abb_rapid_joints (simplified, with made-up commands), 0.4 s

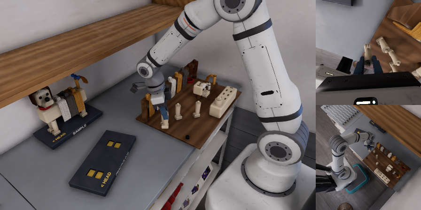R joints -10 23 115 -9 55 -25, 473 46 119, -20 -17 -97, 67 -75 -1, 22. Torso joints 484. Base. Camera -21 564 699, 58 -56 -60, -71 -71 -2
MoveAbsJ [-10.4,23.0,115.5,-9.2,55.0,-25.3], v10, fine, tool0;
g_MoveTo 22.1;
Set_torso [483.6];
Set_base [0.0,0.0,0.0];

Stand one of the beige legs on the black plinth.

MoveAbsJ [-17.0,25.4,110.7,-12.2,55.3,-35.0], v150, fine, tool0;
g_MoveTo 11.8;
